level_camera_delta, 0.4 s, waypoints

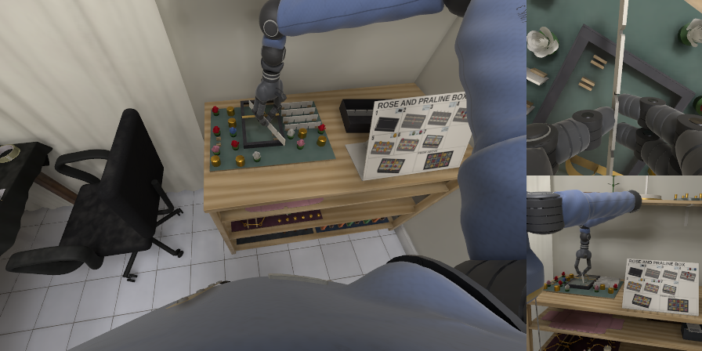R 14 609 677, -7 100 -5, -84 -8 -54, 0, tips 0 -9 176, 15 10 178, -15 10 177. Base. Head -6 57. Camera 717, 0 84 55, 100 0 0

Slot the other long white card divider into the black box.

R648500524499451499500t500527485i500480491m500480491 B500500500 E501500
